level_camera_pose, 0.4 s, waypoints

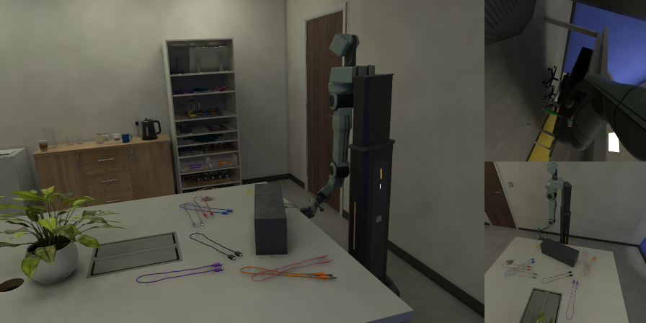R 304 972 2187, -93 36 -4, 4 0 -100, 13, tips 22 34 129, 23 79 131, 8 52 90, -13 48 80. Base. Camera 1574, -1 26 97, 100 5 0
R576743797407536496504500400013t500500500i500500500m500500500r500500500 B500500500

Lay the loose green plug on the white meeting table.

R576753797m500500499
